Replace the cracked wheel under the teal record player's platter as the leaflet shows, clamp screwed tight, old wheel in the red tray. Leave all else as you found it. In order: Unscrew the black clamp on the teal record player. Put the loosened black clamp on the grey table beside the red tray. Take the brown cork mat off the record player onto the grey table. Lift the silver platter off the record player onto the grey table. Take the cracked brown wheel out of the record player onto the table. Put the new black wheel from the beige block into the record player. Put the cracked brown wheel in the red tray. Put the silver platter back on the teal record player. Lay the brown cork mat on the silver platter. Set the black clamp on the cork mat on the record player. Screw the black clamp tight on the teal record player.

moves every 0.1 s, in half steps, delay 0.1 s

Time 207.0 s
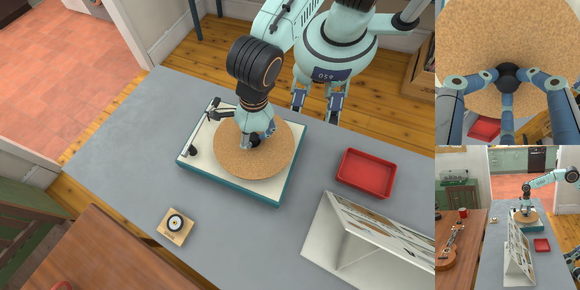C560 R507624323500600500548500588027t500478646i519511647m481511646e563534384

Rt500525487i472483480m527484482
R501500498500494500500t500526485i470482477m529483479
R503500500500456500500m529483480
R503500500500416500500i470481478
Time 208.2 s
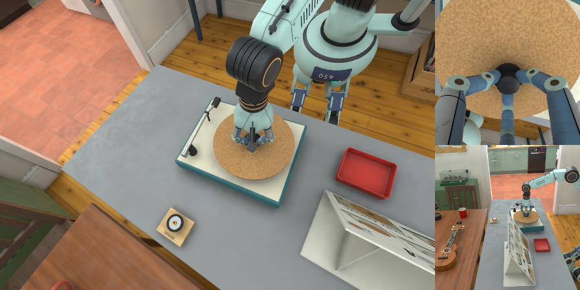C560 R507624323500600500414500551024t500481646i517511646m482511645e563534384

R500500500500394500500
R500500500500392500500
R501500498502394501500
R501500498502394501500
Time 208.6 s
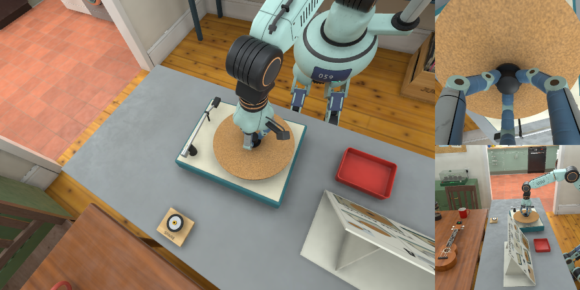C560 R507624323500600500404500473024t500481646i517511646m482511645e563534384

R500500497500394500500
R500500497500400500500
R500500497500438500500
hold
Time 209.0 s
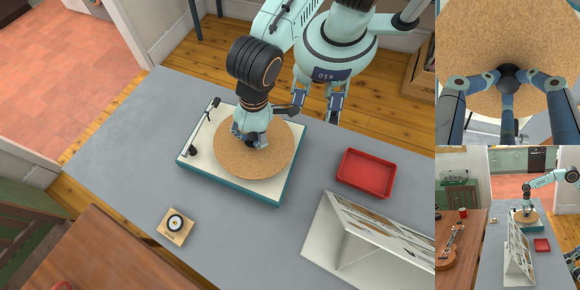C560 R507624323500600500450500413024t500481646i517511646m482510645e563534384

hold
R501500498500500500500
hold
hold
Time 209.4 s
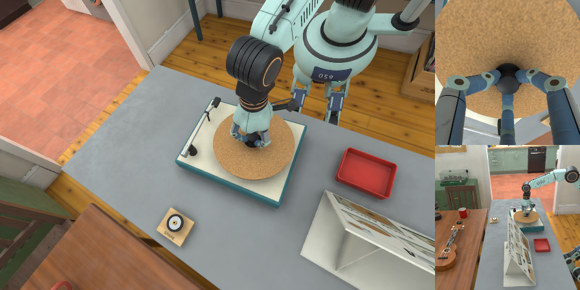C560 R507624323500600500460500409024t500481646i517511646m482510645e563534384

hold
R500498497
R500496497
R501496498
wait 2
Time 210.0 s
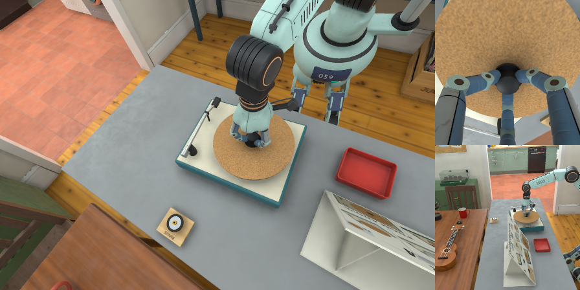C560 R507624323500600500460500408024t500481646i517511646m482511645e563534384

Ri471481478m530484479
hold
R501494498
R501474498
R504454498
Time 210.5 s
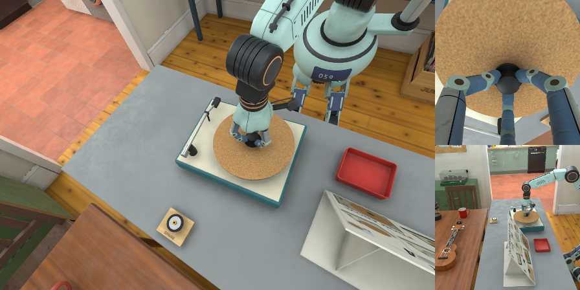C560 R507623323500600500460500409024t500481646i518511646m483511645e563534384

R524442497500500500500
R548448496500496500500
R576468494500492500500
R595490494500492500500
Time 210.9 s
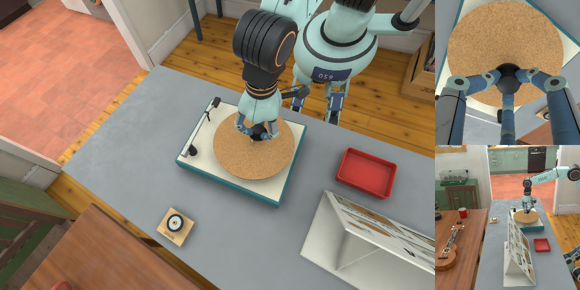C560 R512613322500600500461500408024t500481646i518511646m483511645e568529387

R603500493501492498500
R604502492501490498500
R604504492500490500500
R604506492498490499500
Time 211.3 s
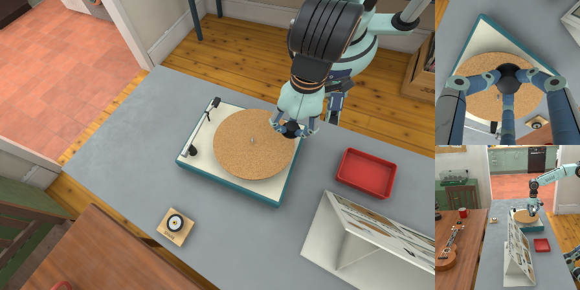C560 R534612321499600500467500406024t500481646i518511646m483511645e579522391

R602514492500490497500
R593530493501492498500
R565558495501494498500
R539586497
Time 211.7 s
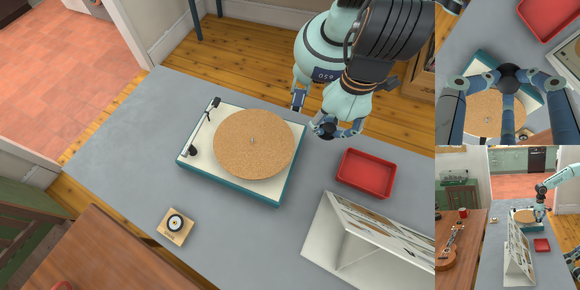C560 R555615319499600500474500403024t500481646i518511646m483511645e587518394

R515602497
R504604498
R500592500
R499580502
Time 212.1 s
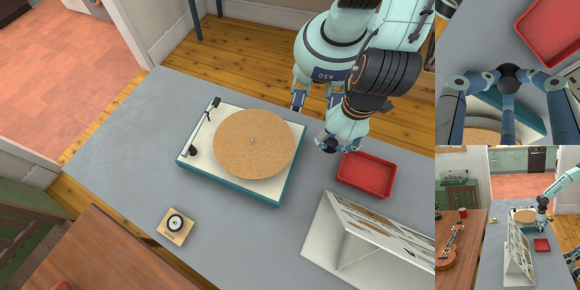C560 R561636318500600501475501403024t500481646i518511646m483511645e586523386

R499562502
R500542500
R500522500
Ri470482479m529482480
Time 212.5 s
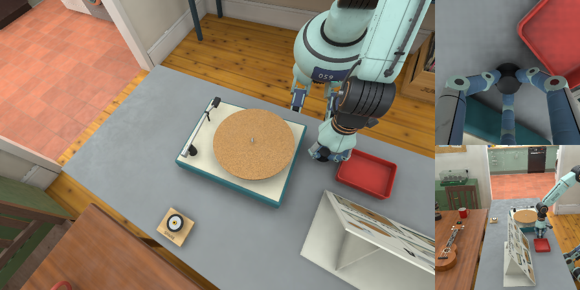C560 R561650319500600501475501403024t500481646i518511646m483511645e584529380

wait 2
R500502500t500513494i484490491m516490491
Rt500501500i499500500m501500500
Rt500498500i502501500m498501500
R500498500t500496500i503502500m497502500
R500478500t500489500i508504500m491505500
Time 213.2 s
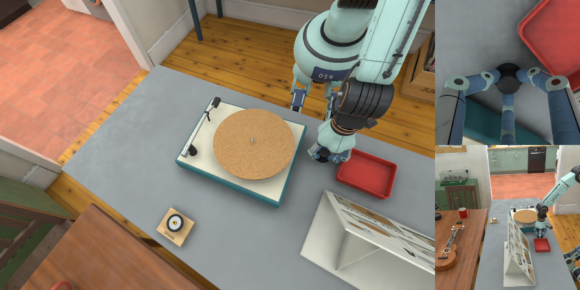C560 R561650319500600500475500403027t500480646i519512646m481512646e584529380

R500452500t500488500i510505500m490505500
R500426500t500492500i507503500m493503500
R500408500i503501500m497500500
R500404500m500499501
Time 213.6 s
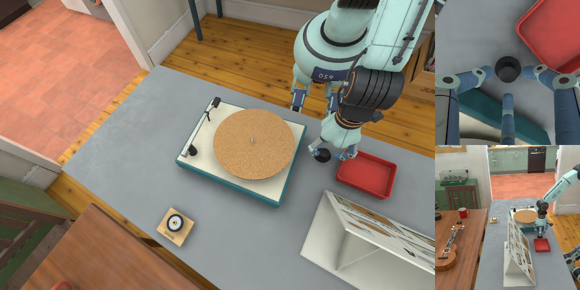C560 R561640319500600500475500403048t500468646i528516646m472517646e585525384

R500410500
R500428500
R500450500
R500474500
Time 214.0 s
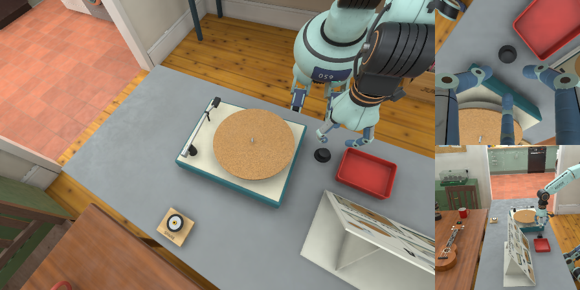C560 R561621319500600500475500403048t500467646i528516646m472516647e588519392

R498492499
hold
hold
hold
